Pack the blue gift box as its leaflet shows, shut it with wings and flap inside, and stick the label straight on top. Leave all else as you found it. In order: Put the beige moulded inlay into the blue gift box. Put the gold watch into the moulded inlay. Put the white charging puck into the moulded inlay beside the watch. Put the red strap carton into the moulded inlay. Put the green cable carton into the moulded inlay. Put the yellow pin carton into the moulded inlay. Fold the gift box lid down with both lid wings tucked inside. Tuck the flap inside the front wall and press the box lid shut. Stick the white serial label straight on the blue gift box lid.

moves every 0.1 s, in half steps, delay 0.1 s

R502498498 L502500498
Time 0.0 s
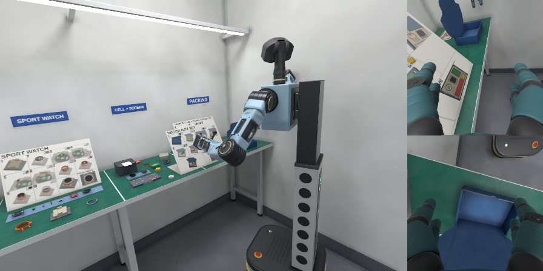C514 R597590637500600500440500420112t519434631i519566631m481566631r481434631e658491619 L516594548552539576573526436112t519566631i519434631m481434631r481566631e523569438

R502494498 L502494498
R502484498e498486500 L502484498e500486502
R502468498e498468502 L502468498e500468502
R502450498e498452500 L500450498e500452502
R502434498e502442498 L502436498e498442500
R502432498e502440498 L502432498e496440501
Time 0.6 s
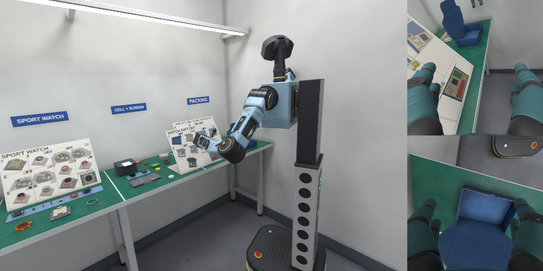C514 R597583637500600500440500420112t519434631i519566631m481566631r481434631e658484619 L516587548552539576573526436112t519566631i519434631m481434631r481566631e523562438

R502434498e502440498 L502434498e498440500
R502438498e500442500 L500438498e498442500
R500440500e500444500 L500442500e498444502
R500442500e500446500 L500442500e498446502
R502444500e498448500 L502446498e500448502
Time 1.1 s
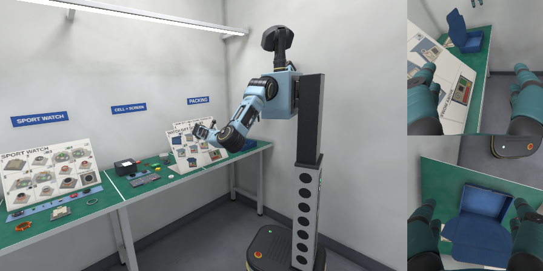C514 R597570637500600500440500420112t519434631i519566631m481566631r481434631e658472619 L516574548552539576573526436112t519566631i519434631m481434631r481566631e522551438

R502448498e498448502 L502446498e500448502
R502450498e498448502 L502450498e502448502
R502458498e495452507 L502456498e503448504
R502470498e495466505 L502472498e503462504
hold
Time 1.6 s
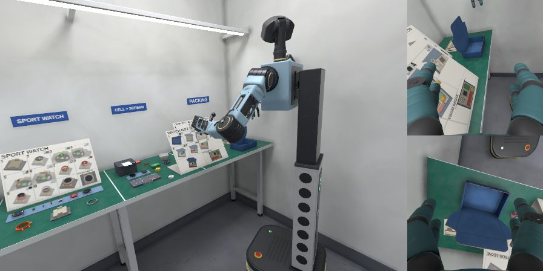C514 R597561637500600500440500420112t519434631i519566631m481566631r481434631e658462619 L516565548552539576573526436112t519566631i519434631m481434631r481566631e523540438

hold
hold
R487496518503498504500t500502500i500498500m500498500r500502500 L468506477495486497500t500498500i500503500m500503500r500497500
R474496537508498509500t500512500i500488500m500488500r500512500 L436516456491472495500t500488500i500512500m500512500r500488500
R464496553510498510500 L408524438487460492500t500488500i500512500m500512500r500488500
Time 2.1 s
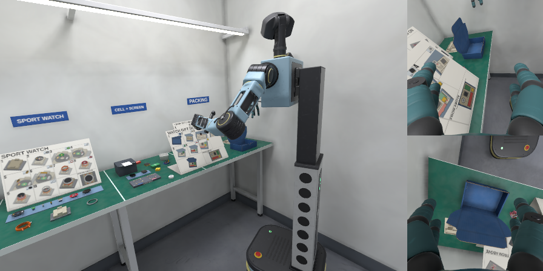C514 R595560640499600501440500420109t519438631i519563632m481563632r481437632e657463620 L512565546548540578577524440109t519563631i519437631m481437631r481563631e523538436

R459496558510498512500t500511500i500489500m500489500r500511500 L399526432487458492500t500489500i500511500m500511500r500489500
R459496560510496512500t500511499i500490499m500490499r500510499 L397528430486456490500t500489500i500511500m500511500r500489500
R457496560511496514500t500511500i500489500m500489500r500511500 L395526431486456490500t500489500i500511500m500511500r500489500
R457496560511496514500t500511500i500489500m500489500r500511500 L395528431484454491500t500489500i500511500m500511500r500489500
R457496560511498514500t500512500i500488500m500488500r500512500 L395526433485454492500t500489500i500511500m500511500r500489500
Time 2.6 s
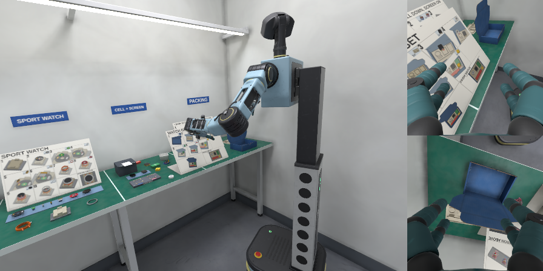C514 R588560651491599507442500419076t519455631i519547631m481547631r481453631e654466623 L493571534529545585591515461076t519545631i519453631m481453631r481547631e525533428

R458496562513496514500t500512500i500489500m500489500r500511500 L397528432485454492500t500489500i500511500m500511500r500489500
R458496562513496514500t500512500i500489500m500489500r500511500 L397528430484456491500t500494500i500511500m500511500r500489500
R459496560513496514500t500505500i500489500m500489500r500511500 L395526433484456491500t500492499i500513499m500513499r500487499e488478490
R461496557510498512500t500504500i500495500m500495500r500505500 L395526433484454491500t500497500i500504500m500504500r500496500e485478494
R472496541508498509500t500501500i500499500m500499500r500501500 L395526433485454492500t500489498i500515497m500515497r500485497e483480497
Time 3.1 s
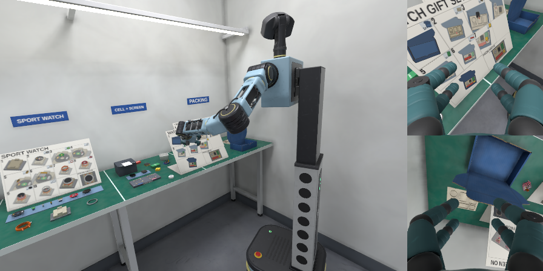C514 R578559665481597514444501417046t519469631i519531631m481531631r481469631e648469626 L469577520504554584600505493046t519532631i519470631m481470631r481530631e523529425

R484496523t500507498i500493498m500493498r500507498 L395526433485454492500t500500501i500499500m500499500r500501500
Rt500501500i500499500m500499500r500501500 L395528433485454492500t500501500
Rt500505499i500491498m500491498r500509498 L397526432485454492500
Rt500498501i500500501m500500501r500500501 L397528432485454492500t500502500
Ri500501500m500501500r500499500 L400524438485456492500
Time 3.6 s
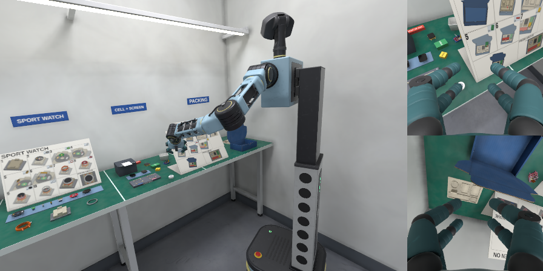C514 R576559668479597516444502417037t519474631i519526630m481526630r481474630e646469626 L449582508484562577598500521045t519531631i519470631m481470631r481530631e520527427

L430518455489468494500
L461510476
L486502490
hold
hold
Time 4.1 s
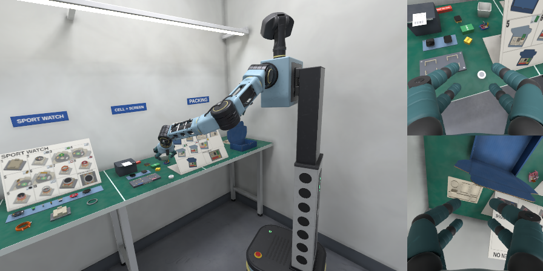C514 R576559668479597516444502417041t519472631i519529631m481529631r481471631e646469626 L437586501474567570593498537046t519531631i519469631m481469631r481531631e517527430

hold
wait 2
R504498497 L504498499
L504498499
hold
R504498499
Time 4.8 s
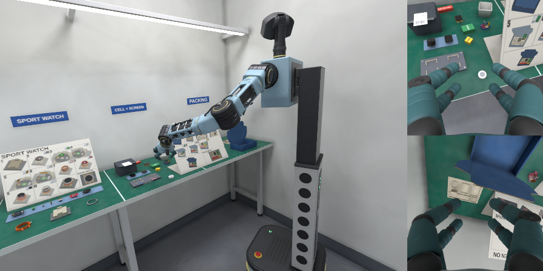C514 R576559668479597516444502417041t519472631i519529631m481529631r481471631e647469626 L437585501473567569593498537046t519531631i519469631m481469631r481531631e517527430

hold
hold
hold
B502500499
B509502497
B518504494
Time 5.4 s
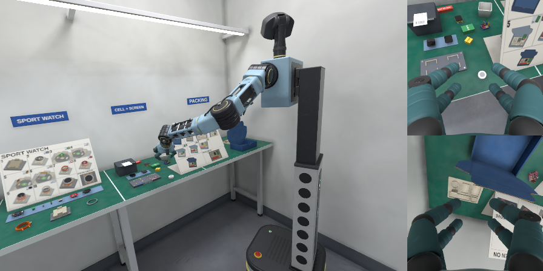C514 R576558669479596516444502417041t519472631i519529631m481529631r481471631e646469627 L436585503474567570593499537046t519531631i519469631m481469631r481531631e516527431

B528506491
R494502501500500500500 B537507488
B545508486
B550509484
B554510482
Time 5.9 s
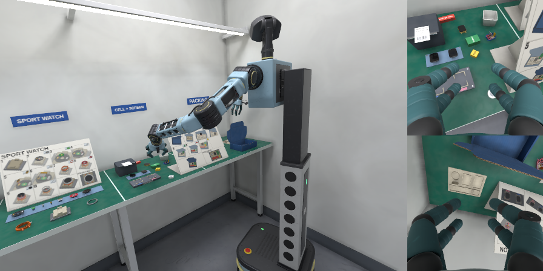C514 R563559681480596517440502420041t519472631i519529631m481529631r481471631e633469634 L415586522477567571595498532046t519531631i519469631m481469631r481531631e495527444

B556510481
B556510481
B555510482
B551510483
B546509485
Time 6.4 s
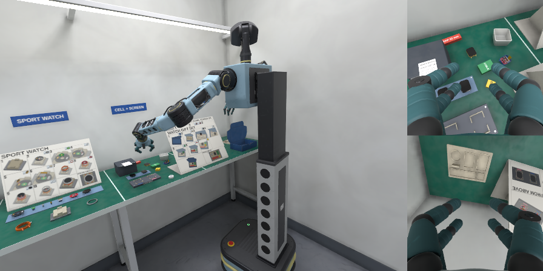C514 R549559697481597518435502424041t519472631i519529631m481529631r481471631e616469646 L391586548482567572597498526046t519531631i519469631m481469631r481531631e465527465

B539507487
B531505490
B522504493
B512503496
hold
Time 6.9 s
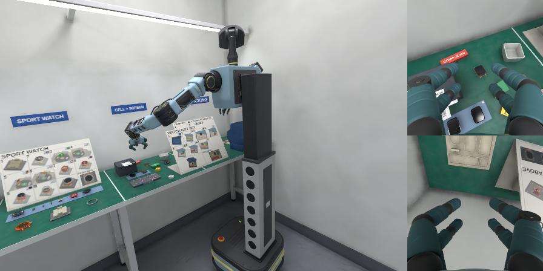C514 R543559704482597519433501426041t519472631i519529631m481529631r481471631e608469652 L381586560484567572597498523046t519531631i519469631m481469631r481531631e451527476

hold
hold
hold
hold
hold
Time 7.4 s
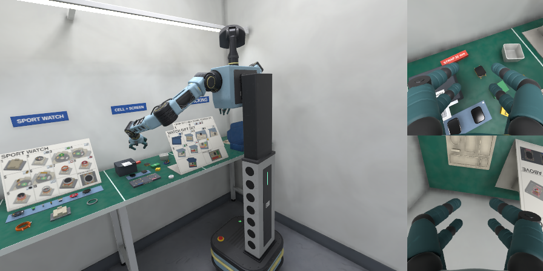C514 R544559704482596519433502426041t519472631i519529631m481529631r481471631e608469652 L381585559484567572597498523046t519531631i519469631m481469631r481531631e450527477

R495500495497504509500
R486502486490516526500e518516499
R466504477478534552500e536532496
R444498479467558583500e555552491
R430484492456586611500e578578481
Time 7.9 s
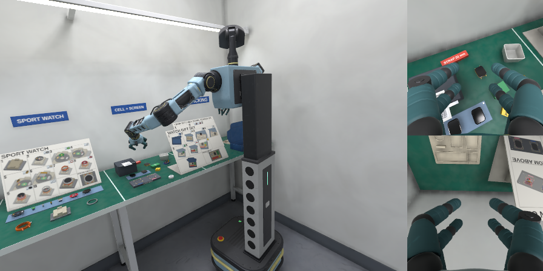C514 R538559701462592515424479438041t519472631i519529631m481529631r481471631e613473651 L381585559484567573597498523046t519531631i519469631m481469631r481531631e450527477

R436466519445614633500e588604471
R466458552433642645500e592628458
R516472581421664645500
R570518590407680635500e572664433
R610580565394682615500e550672425
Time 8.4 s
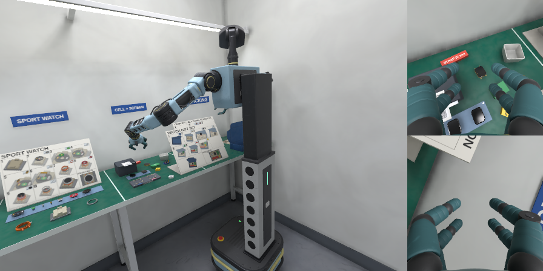C514 R534554714426539555482410540041t519472631i519529631m481529631r481471631e629496643 L382585559484567573597498523046t519531631i519469631m481469631r481531631e450527477

R620644512384674593500e527668420
R603686450378654571500e507654420
R568692397381626551500e490634427
R533668373392594534500e479608439
R510626377415564523500
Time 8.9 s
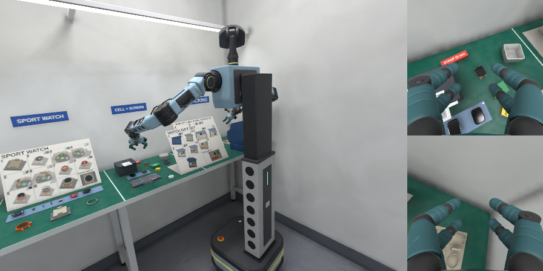C514 R551588703468568566570470565041t519472631i519529631m481529631r481471631e631525629 L381585559484567572597498523046t519531631i519469631m481469631r481531631e450527477

R499578409443538514500
R498538450
R499516480486508502500
R501504494
hold
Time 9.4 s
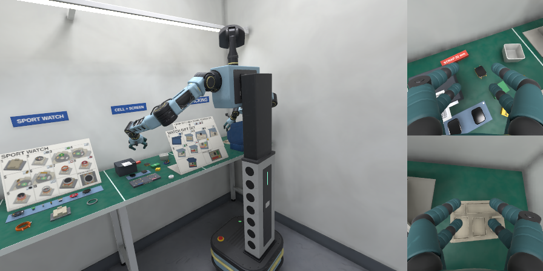C514 R550595694472578556579485560041t519472631i519529631m481529631r481471631e629531625 L381585559484567572597498523046t519531631i519469631m481469631r481531631e450527477

hold
R513512516487498492500
R526524534471498485500
R535532551460500480500
R538532556456500479500
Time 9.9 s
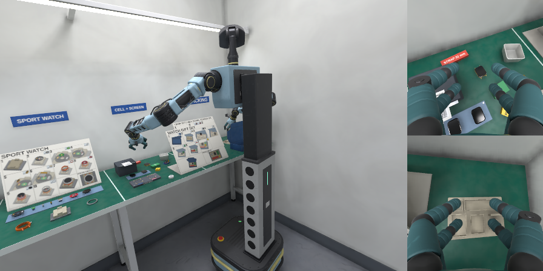C514 R554599698477585546577487562041t519472631i519529631m481529631r481471631e626529631 L381585559484567572597498523046t519531631i519469631m481469631r481531631e450527477

R538532556454500479500
R538532554454500479500
R537532553454500477500
R532530547456498479500
R522520533467498485500
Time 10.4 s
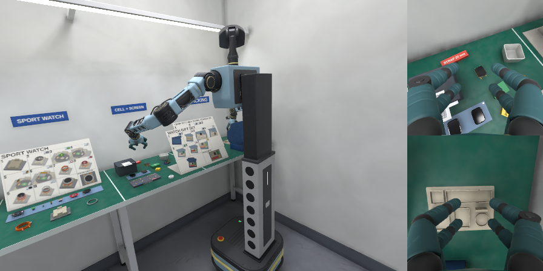C514 R562606709490598516576497564041t519472631i519529631m481529631r481471631e611531641 L381585559484567572597499523046t519531631i519469631m481469631r481531631e450527477

R511510516
hold
hold
hold
hold
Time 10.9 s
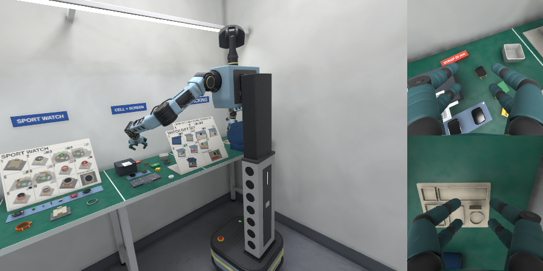C514 R563608711493599508576500565041t519472631i519529631m481529631r481471631e605532643 L381585559484567573597498523046t519531631i519469631m481469631r481531631e450527477

R500532500
R500562500500502500500
R500570498
R502556498
R502542498
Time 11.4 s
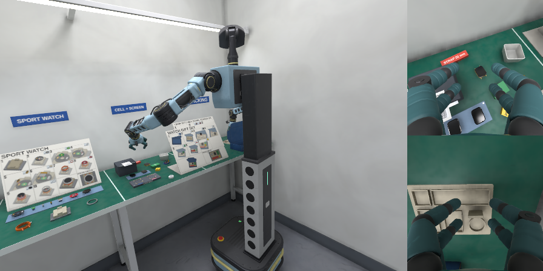C514 R563618711493599508576500565041t519472631i519529631m481529631r481471631e599535643 L381586560484567572597498523046t519531631i519469631m481469631r481531631e450527477

R504532497
R502522498
hold
hold
hold
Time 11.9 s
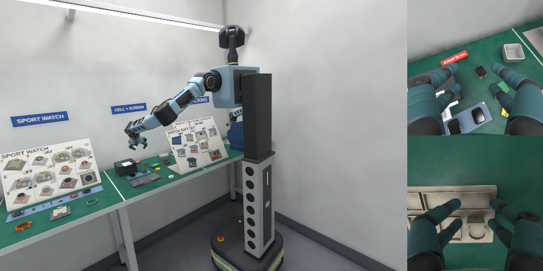C514 R563622711494599508576500565041t519472631i519529631m481529631r481471631e596536643 L381585559484567572597498523046t519531631i519469631m481469631r481531631e450527477

hold
Rt500505500i500490500m500490500r500510500
hold
Rt500505500i500495500m500495500r500505500
Rt500505500i500496500m500496500r500504500
Rt500503499i500496499m500495499r500505499
Rt500509497i500485495m500484495r500516495
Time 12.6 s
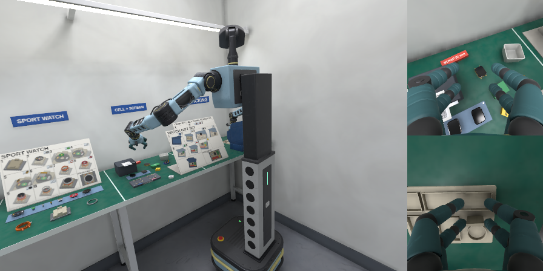C514 R563622711494599508576500564025t519479631i519520631m481522631r481478631e596536643 L381585559484567572597498523046t519531631i519469631m481469631r481531631e450527477

Rt500515494i500476490m500474489r500525489
Rt500514494i500478490m500474488r500526488
Rt500495502i500510503m500499500r500501500 L502512510496492499500
Ri500517507 L499534531489480494500
R502488500 L498554551482466491500
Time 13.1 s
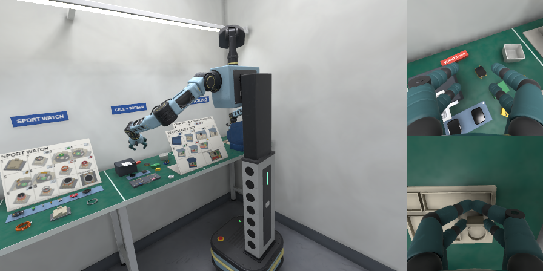C514 R563622711494599508576500564004t519487628i519507626m481521631r481479631e596536643 L381587560483568571597498525046t519531631i519469631m481469631r481531631e450527478

R502470500m500497500r500503500 L497564565478460490500
R502442500t500499501m500496500 L498568569478456490500
R502414498r500504500 L500568569481454493500
R502412498m500496499r500505499 L501568567485452496500
R502438498m500495499 L505570566490450502500
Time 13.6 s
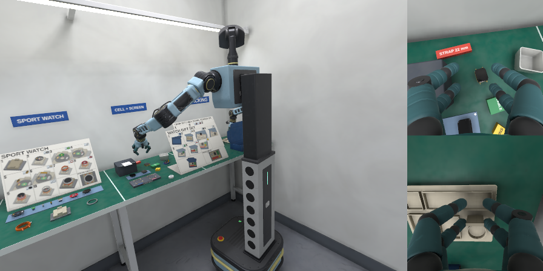C514 R563612711494599509576499564023t519480631i519519631m481521632r481478632e603533643 L380601573471579555586497551047t519531631i519469631m481469631r481531631e448533492

Rr500506499 L505558554492456503500
L506536535
Rm500495499r500507498 L503516516
R502496498 L500504502500494502500
Rm500494498r500507498 L502500498
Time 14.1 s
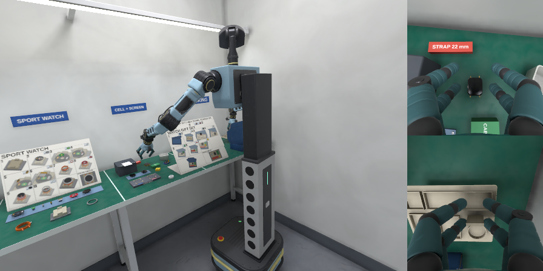C514 R563607712494599508576500564023t519480631i519519631m481521632r481479632e605532643 L381610581459580543573500569047t519531631i519469631m481469631r481531631e450538502

Rm500493498r500507498
hold
Rr500508497
Rm500492498 L502514498
Rm500492497 L502542498
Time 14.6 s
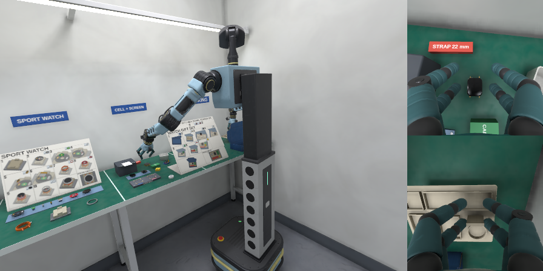C514 R563607711494599508576500564023t519480631i519519631m481521632r481479632e605532643 L381610581459580544572500569047t519531631i519469631m481469631r481531631e451539502

Rr500509497 L502562498
Rm500491497 L502560498
L502548498498498502500
L504536497
Rm500491497r500510497 L504528497
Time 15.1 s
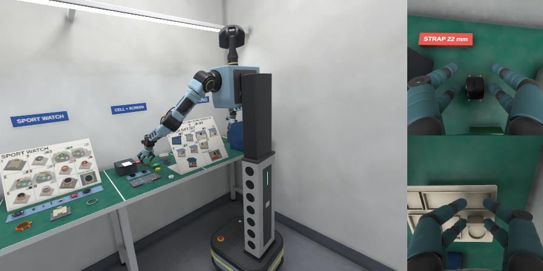C514 R563607711494599508576500564023t519480631i519519631m481521631r481479631e605532643 L381621581458580543572500569047t519531631i519469631m481469631r481531631e453541509

Rm500490497
hold
Rr500511496
Rm500489497
hold
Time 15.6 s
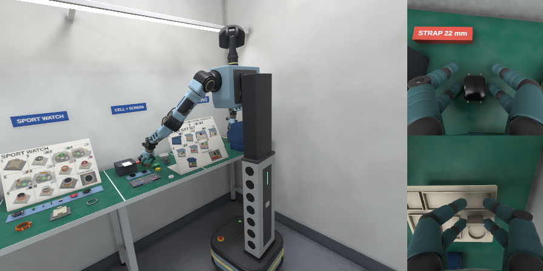C514 R563607711494599508576500564023t519480631i519519631m481521631r481479631e605532643 L381623581458580543572501570047t519531631i519469631m481469631r481531631e453542511

hold
Rr500512497
Rm500488497 Lt500495500i500505500m500505500r500495500
hold
Rr500512496 Lt500495500i500505500m500505500r500495500
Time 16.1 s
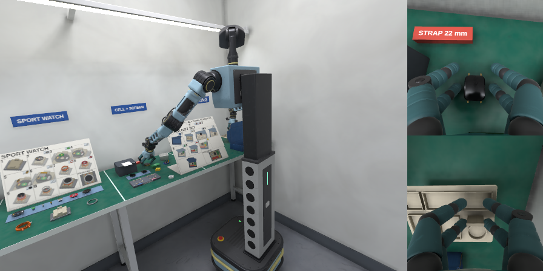C514 R563607711494599508576500564023t519480631i519519631m481521631r481479631e605532643 L381623581458580543572501570041t519528631i519471631m481471631r481529631e453542511

Rr500513496 Lt500496500i500505500m500505500r500495500
Rm500487496 Lt500494498i500509498m500509498r500491498
Lt500486496i500520494m500520494r500480494
R503478491498498502500 Lt500483494i500526490m500526490r500474490
R508438478493496509500r500514496 Lt500503501i500495501m500499500r500500501
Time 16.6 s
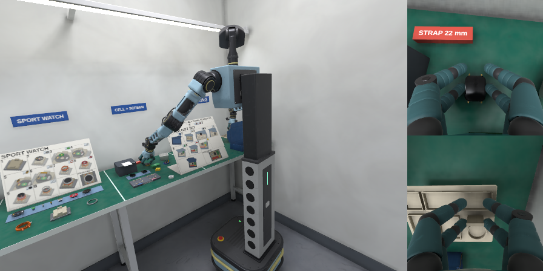C514 R563606711493599508576500565023t519480631i519519631m481521631r481479631e605532643 L381623581458580543572501570009t519514628i519489627m481477631r481524630e453542511

R514398465488494514500m500486496r500514495e569456500 L502490498i500487504m500499501
R519372456483494517500 L502472498m500499501
R520362452481494517500m500486495r500514495 L502446498
R520358450479492518500 L500416500
R520358450479492520500m500485495r500515495 L500394498r500498500e480472443
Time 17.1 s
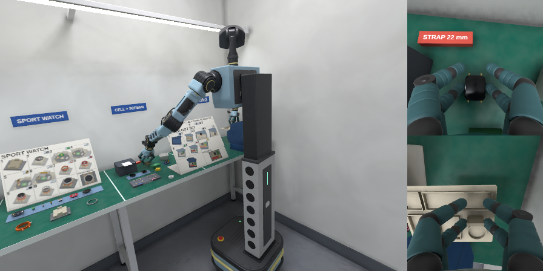C514 R566583704483598499573514567023t519481631i519519631m481521631r481480631e620521642 L381616581458580543572501570030t519523631i519477631m481475632r481525632e452541506

R520358450479492520500 L500380498r500498499
R520360448479492520500 L502394498
R523362443479490520500m500485495 L504430497m500502499r500498499
R527378435483488521500 Lr500498499
R538402423492484522500
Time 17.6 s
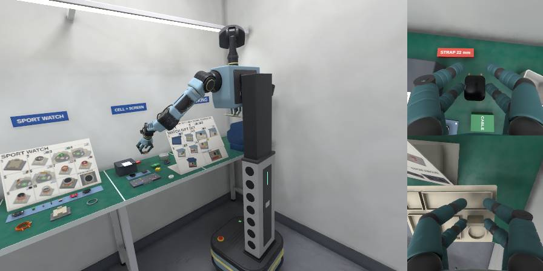C514 R570556693469594486566532568023t519481631i519519631m481520631r481480631e630512638 L381598581458580543572501570031t519523631i519477631m481475631r481525631e449536497

R548436411504482524500m500484494r500516494 Lm500503499
R559470403516478524500e539578394 L500498498
R566498398526478524500e548566366 Lr500497499
R573518392532476523500e544558342 Lr500497499
R575530390535476525500m500484494r500517494e527558325 L502498498r500497500
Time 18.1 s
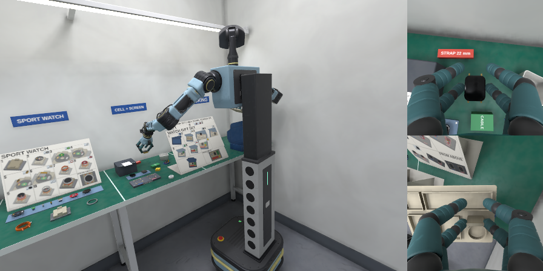C514 R581550672454589493548531582023t519481631i519519631m481520631r481480631e638527616 L381598581458580543572501570031t519523631i519477631m481475631r481524631e449536497

R574536388535476525500m500483494
R572540388535476525500 Lm500503499r500497500
R570544389537476524500
R565550394534474523500
R558556399534472521500r500518493 Lm500504500
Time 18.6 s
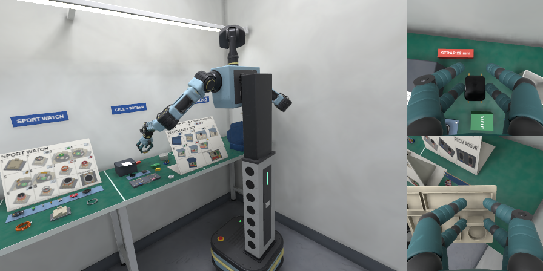C514 R593557653441580506531516594023t519481631i519519631m481520631r481480631e634537578 L381598581458580543572501570031t519523631i519477631m481476631r481525631e449536497

R550560410529468515500 Lr500496499
R540562424524462510500m500482494
R530564436519456503500
R523566443514452500500
R520570448513450496500m500482493r500518493
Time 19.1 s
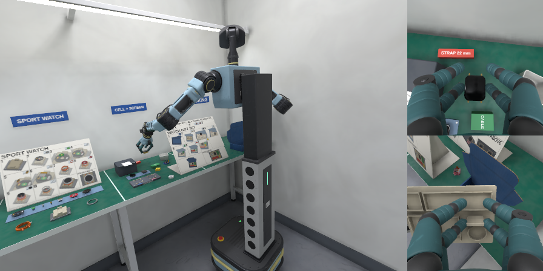C514 R600570638434575502504500600023t519481631i519519631m481520631r481480631e626536561 L381598581458580543572501570031t519523631i519477631m481476631r481524631e449536498

R518572448513450496500r500519493
R516576451515452495500m500481493e490502490 Lm500504499
R514576451515452495500e488504492 Lr500496499
R512576451515452495500
R512576451513450496500 Lr500495499
